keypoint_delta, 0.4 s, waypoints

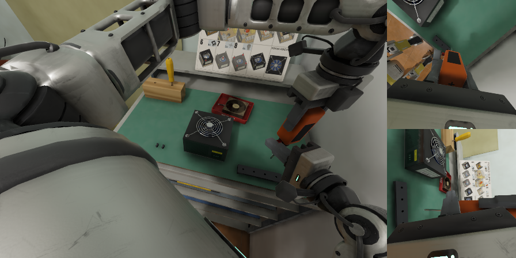R 201 328 218, -27 31 91, -8 -95 30, 0. L 242 262 230, 1 100 -2, 97 -1 25, 42. Base. Head 44 51. Camera 506, 0 78 63, 100 0 0

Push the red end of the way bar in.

R500500499501505500500496502 L489499497490500497510500502 B500500500 E500500
